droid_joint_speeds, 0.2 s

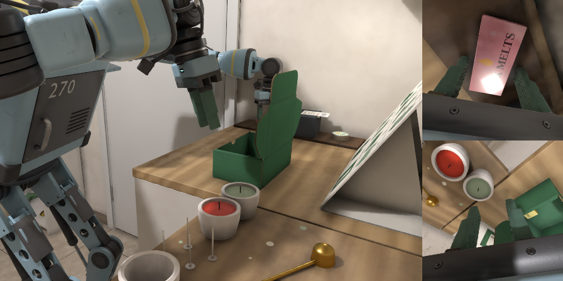R joints 111 40 -76 109 79 -94 26, 521 -163 1030, 27 5 -96, -64 76 -14, 36. L joints 98 51 -76 59 81 -86 -53, 591 480 877, 0 -1 -100, 87 50 0, 64. Torso joints 433. Base. Camera 678 -759 1185, -24 92 -30, 97 25 1

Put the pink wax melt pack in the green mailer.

[0.00, 0.00, 0.00, 0.00, 0.00, 0.00, 0.01, 0.67, -0.01, 0.00, 0.00, -0.01, 0.00, 0.01, -0.01, 0.45, 0.000, 0.000, 0.000, 0.00]
